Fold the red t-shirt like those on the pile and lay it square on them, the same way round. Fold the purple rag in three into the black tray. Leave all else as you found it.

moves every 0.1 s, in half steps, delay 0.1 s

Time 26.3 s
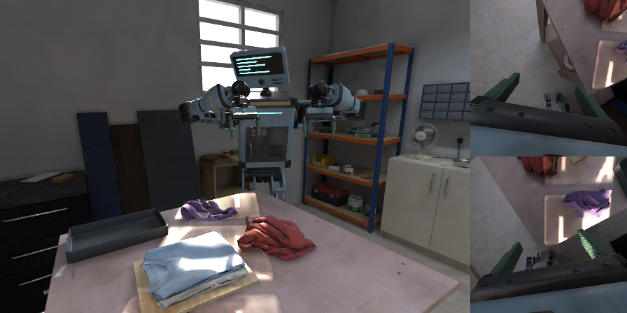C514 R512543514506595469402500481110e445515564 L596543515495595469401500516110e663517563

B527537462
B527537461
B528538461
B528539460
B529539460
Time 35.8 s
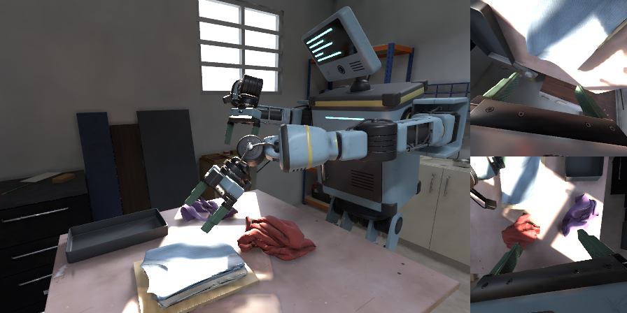C514 R502543460478595478431500572110e507515545 L474572388433571478548518414110e588529398

R499502502
R497504508500496500500 L507500504504496498500
R494508513500492500500 L515500510509490497495
R491510521497488501500 L522500517512482496500
R490514527497484501500 L528502523516478494495e508484488
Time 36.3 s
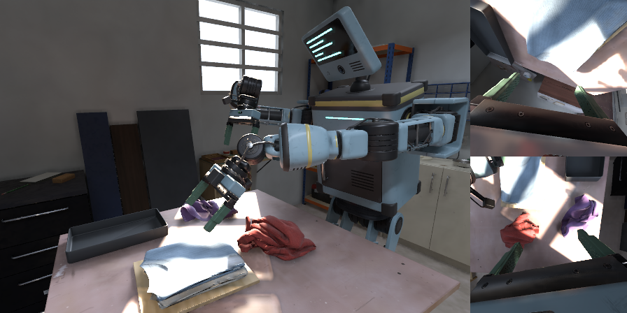C514 R502544462479595477428501569110e507517549 L476572389435573477553522418105e589527397

R487518532499480502500 L535502527519476493500e508482488
R485520533497478501500 L538500527522472492495e509486487
R486518536497478501500 L538500527523472491500
R486522536499478502500 L538506529523472491496
R484518535496478502500 L538498529522472492500
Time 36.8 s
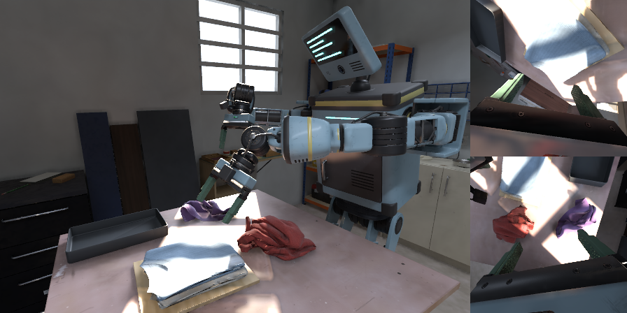C514 R498549471483594472417502556110e508521559 L485573396445580477571530436096e590525394

R487518535497480501500 L538500529522472492495
R486520536497480501500 L540502531523472491500
R486520536499478502500 L538502529523472491496
R486520536499478502500 L536500528523472491500
R485520533497478501500 L537502531521472490496
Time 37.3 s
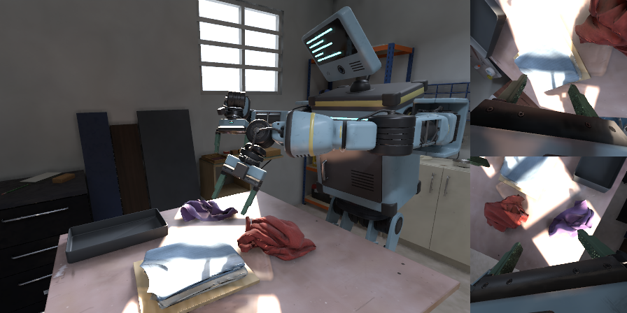C514 R494554482489593466406502535110e512526574 L496572405458589483588536468083e593524390

R484520535497480501500 L536506533520472491500e504496498
R486518536497480501500 L533510533518472490497e500498500
R486518536497478501500 L530516534515470488500
R486522536499478502500 L528526535511470486496
R486518536499480502500 L525522535510468485500
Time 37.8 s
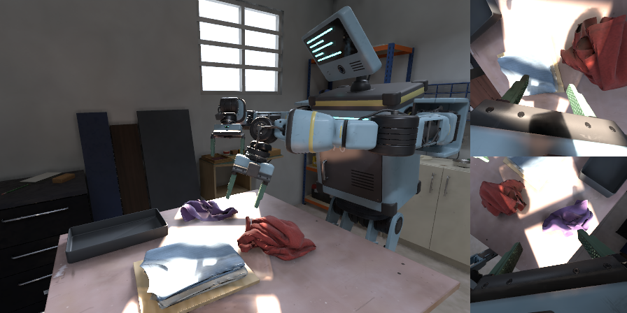C514 R491559490495592462402502517110e516528582 L505575413469594488595531496076e593524390

R486520536497480501500 L527524536510468485496
R486520536497478501500 L528526537511468486500
R486520536499478502500 L527524536511468486497
R486520536499478502500 L527524536511468486500
R486520536497480501500 L525524538511470486497
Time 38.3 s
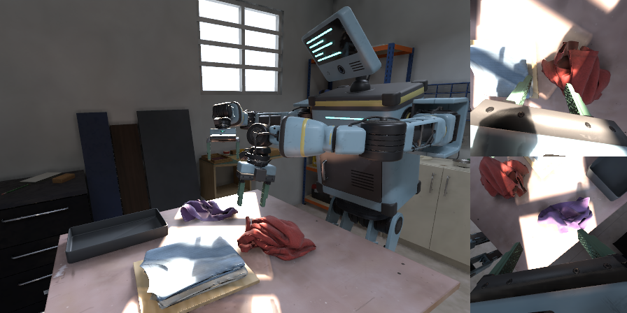C514 R487565501503591460400501494110e521530591 L513582424487599492594515531065e589529396

R487518535497480501500 L523522534510472488500
R488516530499482502500 L521520530508474488500
R490512522499486502500 L517516525507480490500e495504511
R494510517499490502500 L514512519505486492500
L506506509502492497500
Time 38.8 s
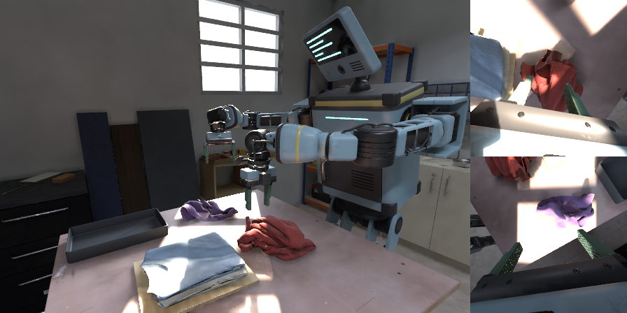C514 R484569509509591459402500479110e523530594 L518587432498600499585502552062e588531399

hold
R500500500 L500500500
hold
L500500500500500500497
L502508501
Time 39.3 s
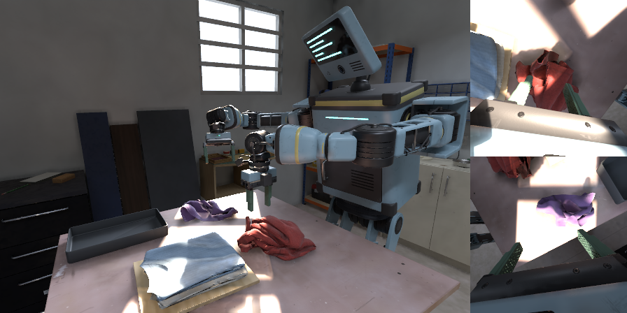C514 R483570510509591459403500477110e523530594 L519588433500600500583501555061e587532399

L502518501500500500496
L502526501
L501530503502500501496
L502538504
L503542502500500500497
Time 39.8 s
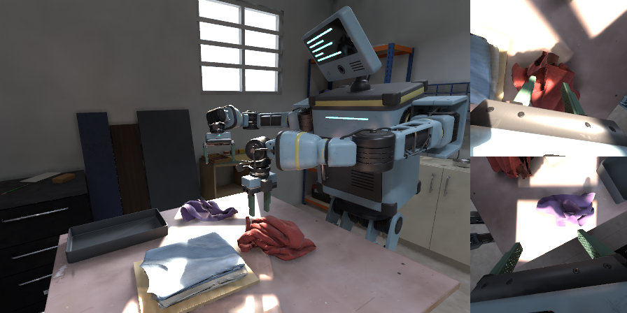C514 R483570510509591459403500477110e523530594 L519594434499600500583500555051e588535399

L503540502
L502534504
L501526503500500500497
L501520503
L500512500
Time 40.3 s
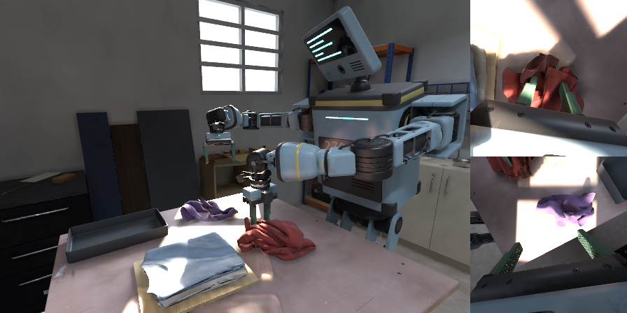C514 R483570510509591459403500477110e523530594 L520604435500600500583500555045e588541401

hold
hold
L500500500500500500490
L500500500500500500490
L500500500500500500504
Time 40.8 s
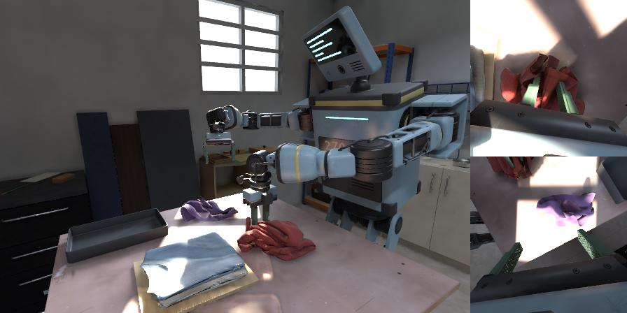C514 R483570510509591459403500477110e523530594 L520605435500600500583500555035e588541401

hold
L500500500500500500490
L500500500500500500490
hold
hold
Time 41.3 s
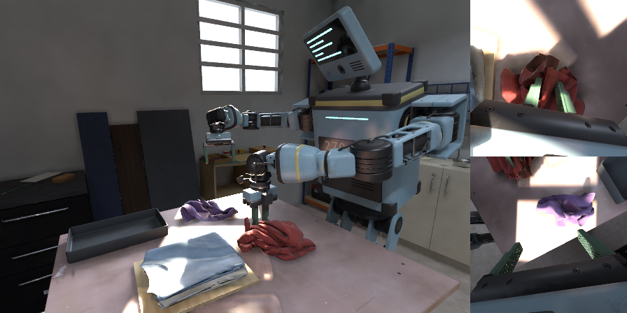C514 R483570510509591459403500477110e523530594 L520605435500600500583500555029e588541401

L500500500500500500490
L500500500500500500490
L500500500500500500504
hold
L500500500500500500490
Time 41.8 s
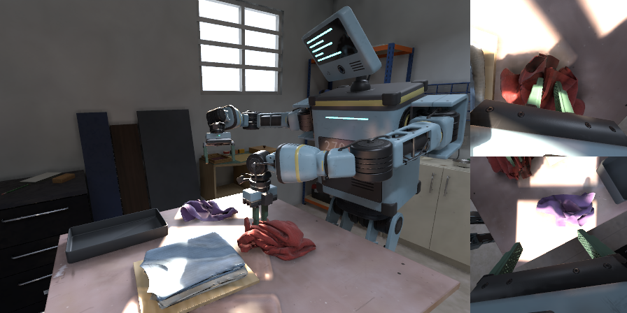C514 R483570510509591459403500477110e523530594 L520605435500600500583500555023e588541401

L500500500500500500490
hold
hold
L500500500500500500495
hold
L500500500500500500503
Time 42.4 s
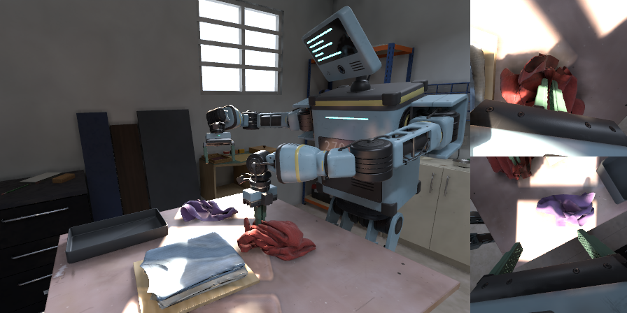C514 R483570510509591459403500477110e523530594 L520605435500600500583500555006e588541401

hold
L500500500500500500495
hold
hold
hold
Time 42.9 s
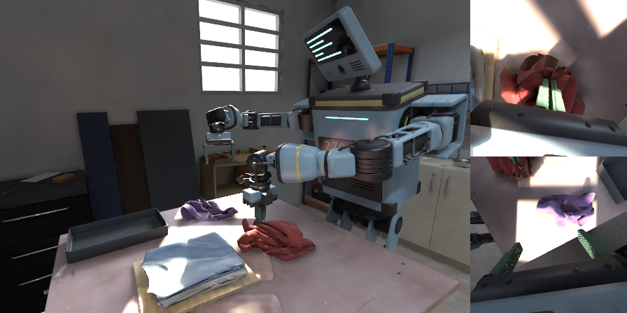C514 R483570510509591459403500477110e523530594 L520605435500600500583500555004e588541401

hold
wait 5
L501490498
L502478494
L501466491
L502458489
